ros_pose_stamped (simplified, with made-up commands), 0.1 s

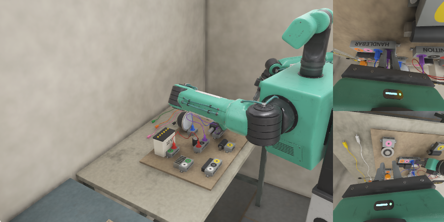R 453 -344 1033, 31 17 -93, -48 87 0, 22. L 521 -106 902, 65 -4 -76, 6 100 0, 11. Base. Camera -321 982 1740, 68 -58 -46, -67 -74 -6
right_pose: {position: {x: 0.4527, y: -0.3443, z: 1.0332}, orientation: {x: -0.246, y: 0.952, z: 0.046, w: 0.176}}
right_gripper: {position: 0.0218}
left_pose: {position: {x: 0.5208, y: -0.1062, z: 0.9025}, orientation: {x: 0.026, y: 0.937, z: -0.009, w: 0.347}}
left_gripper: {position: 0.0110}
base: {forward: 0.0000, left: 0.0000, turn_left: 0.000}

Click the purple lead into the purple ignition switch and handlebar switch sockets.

right_pose: {position: {x: 0.4535, y: -0.3448, z: 1.0331}, orientation: {x: -0.246, y: 0.952, z: 0.046, w: 0.176}}
right_gripper: {position: 0.0224}
left_pose: {position: {x: 0.5207, y: -0.1063, z: 0.8908}, orientation: {x: 0.028, y: 0.941, z: -0.008, w: 0.338}}
left_gripper: {position: 0.0000}
